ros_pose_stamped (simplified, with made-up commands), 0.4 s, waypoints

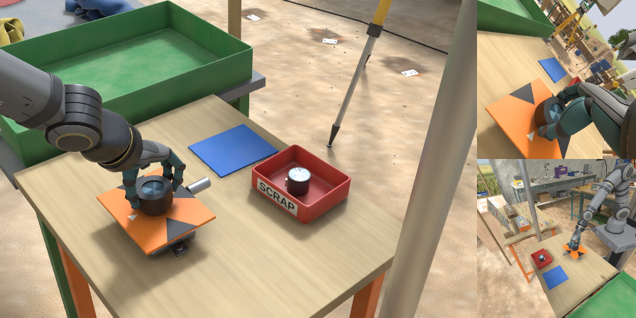R 464 94 73, 0 0 -100, 92 38 0, 51, tips 13 8 105, 18 71 106, 3 71 106. Base. Camera 332 -521 616, 32 72 -61, 92 -40 1
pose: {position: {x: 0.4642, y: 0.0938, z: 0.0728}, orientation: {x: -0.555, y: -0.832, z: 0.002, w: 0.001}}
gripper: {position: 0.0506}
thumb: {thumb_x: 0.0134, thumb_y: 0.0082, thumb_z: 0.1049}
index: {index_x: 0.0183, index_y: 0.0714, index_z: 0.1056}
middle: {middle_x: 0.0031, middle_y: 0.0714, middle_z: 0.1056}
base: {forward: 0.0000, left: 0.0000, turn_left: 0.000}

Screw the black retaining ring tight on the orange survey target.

pose: {position: {x: 0.4644, y: 0.0955, z: 0.0723}, orientation: {x: -0.669, y: -0.744, z: 0.000, w: 0.002}}
gripper: {position: 0.0334}
thumb: {thumb_x: 0.0174, thumb_y: 0.0474, thumb_z: 0.0928}
index: {index_x: 0.0173, index_y: 0.0448, index_z: 0.1003}
middle: {middle_x: 0.0034, middle_y: 0.0550, middle_z: 0.1014}
base: {forward: -0.0001, left: 0.0000, turn_left: 0.000}
